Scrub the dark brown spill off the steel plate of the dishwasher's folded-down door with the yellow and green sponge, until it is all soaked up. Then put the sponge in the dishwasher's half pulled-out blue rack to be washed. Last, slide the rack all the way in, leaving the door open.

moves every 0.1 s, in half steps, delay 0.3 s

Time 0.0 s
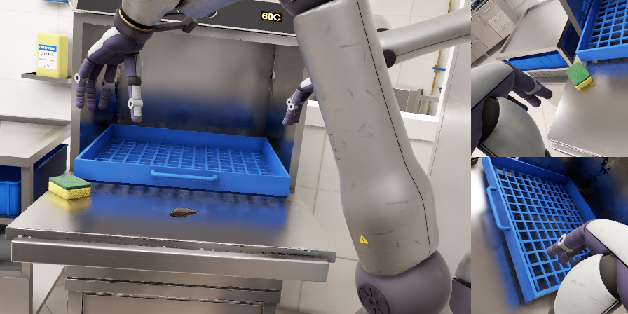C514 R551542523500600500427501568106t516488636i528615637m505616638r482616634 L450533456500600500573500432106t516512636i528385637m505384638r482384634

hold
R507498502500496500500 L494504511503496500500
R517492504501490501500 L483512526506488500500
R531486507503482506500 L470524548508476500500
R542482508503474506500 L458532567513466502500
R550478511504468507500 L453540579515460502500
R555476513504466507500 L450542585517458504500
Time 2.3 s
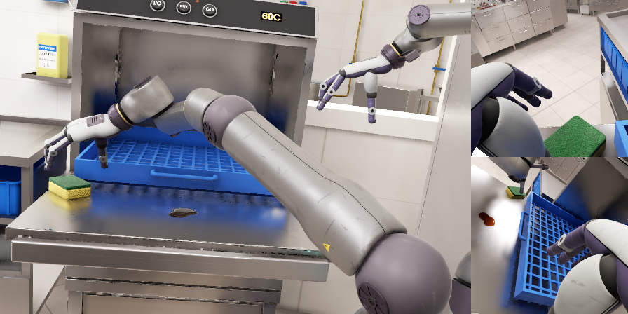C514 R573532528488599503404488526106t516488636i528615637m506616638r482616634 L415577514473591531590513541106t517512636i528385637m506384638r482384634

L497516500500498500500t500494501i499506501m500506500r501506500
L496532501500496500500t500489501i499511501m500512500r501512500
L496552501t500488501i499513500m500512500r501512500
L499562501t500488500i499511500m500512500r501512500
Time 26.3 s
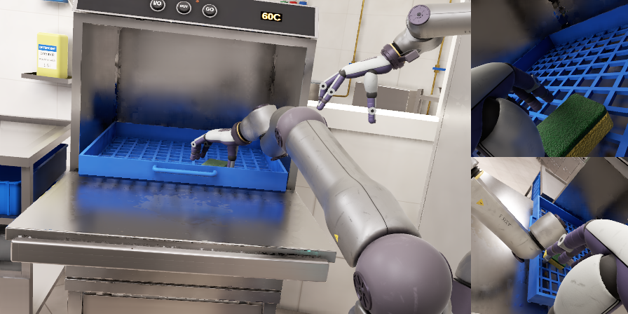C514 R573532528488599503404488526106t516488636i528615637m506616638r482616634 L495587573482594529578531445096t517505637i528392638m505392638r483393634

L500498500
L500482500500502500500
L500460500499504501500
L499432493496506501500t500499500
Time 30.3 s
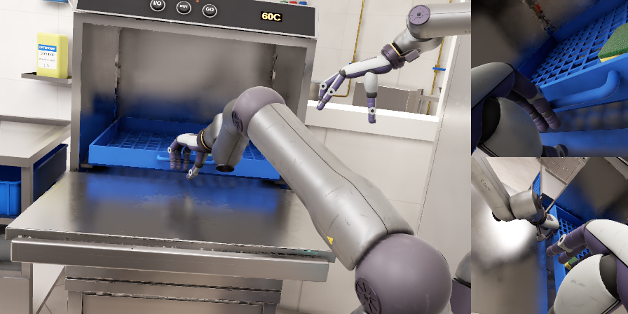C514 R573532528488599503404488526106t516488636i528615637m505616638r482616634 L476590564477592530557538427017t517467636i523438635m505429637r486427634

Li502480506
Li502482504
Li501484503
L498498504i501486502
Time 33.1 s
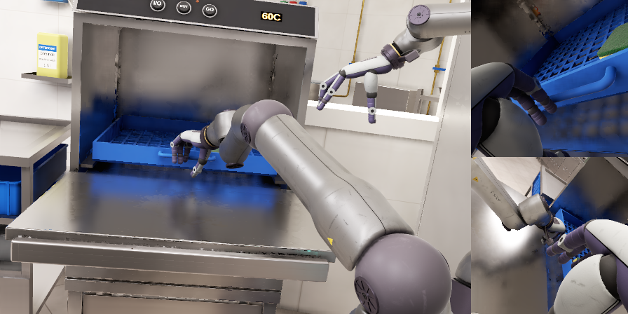C514 R573532528488599503404488526106t516488636i528615637m505616638r482616634 L478588568477593530557537427055t517481637i527404638m506415638r485415634

L524448431486500491500t500515500i500502503m500483500r499485500
L523450439486500491500t500511499i500501502
L517460450488500492500r499492500
L512472465492500494500
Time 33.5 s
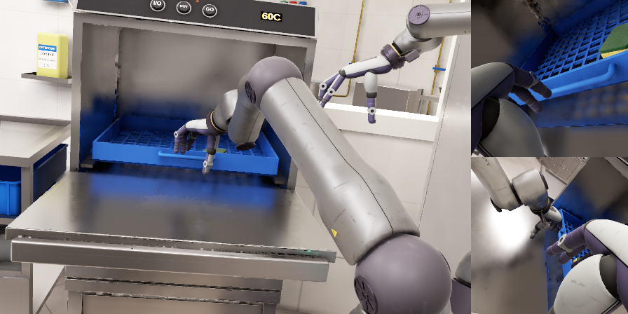C514 R573532528488599503404488526106t516488636i528615637m505616638r482616634 L484578553483596522559528424099t516504637i528385636m505393638r483394634

hold
L502496493
hold
L500500500
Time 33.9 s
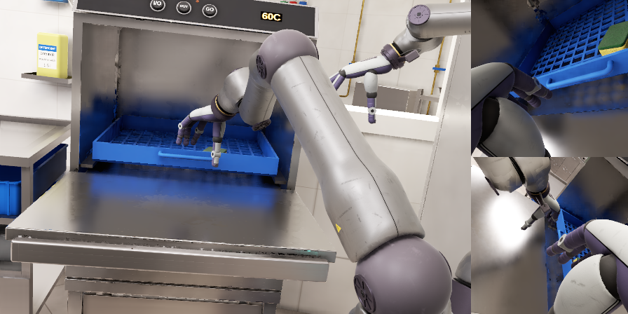C514 R573532528488599503404488526106t516488636i528615637m505616638r482616634 L487570543488598516560520423106t516512636i528385637m505385638r482384634

hold
hold
hold
hold
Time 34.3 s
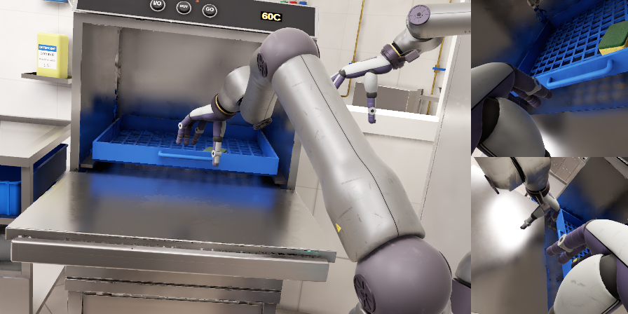C514 R573532528488599503404488526106t516488636i528615637m506616638r482616634 L487570543488598515560519423106t516512636i528385637m505385638r482384634

hold
hold
hold
hold
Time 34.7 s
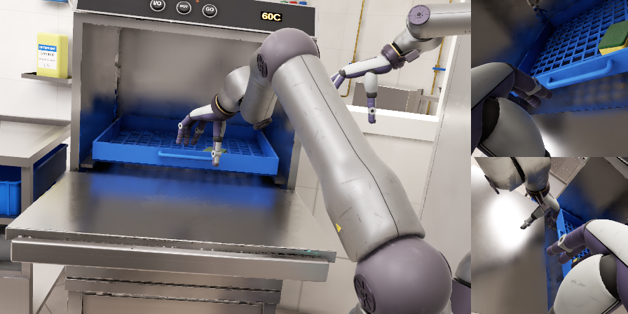C514 R573532528488599503404488526106t516488636i528615637m506616638r482616634 L487570543488598515560519423106t516512636i528385637m506385638r482384634

hold
hold
hold
hold
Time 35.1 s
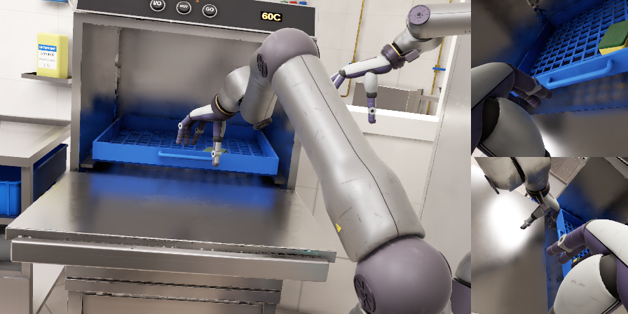C514 R573532528488599503404488526106t516488636i528615637m505616638r482616634 L487570543488598515560519423106t516512636i528385637m505385638r482384634

hold
hold
hold
hold
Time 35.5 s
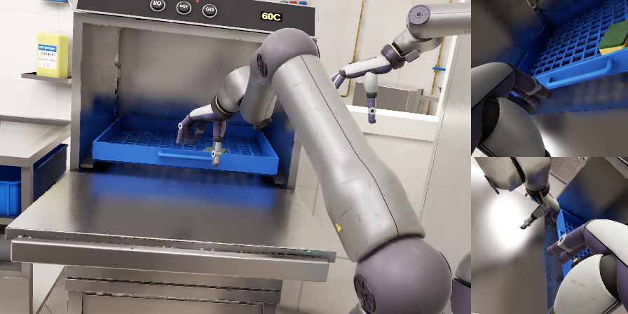C514 R573532528488599503404488526106t516488636i528615637m506616638r482616634 L487570543488598515560519423106t516512636i528385637m505385638r482384634

done
